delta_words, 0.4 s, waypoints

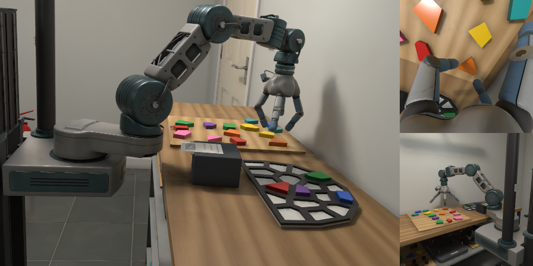R 269 279 1222, 0 100 -1, 96 0 -28, 53, tips 0 -36 158, 124 0 138, 0 36 157, -124 0 138. Base. Camera 359, 2 26 97, 100 -9 0

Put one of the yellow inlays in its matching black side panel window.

R left 7 down 15 away 83 cw 7 close 1t500500500i500500500m500500500r500500500 B500500500
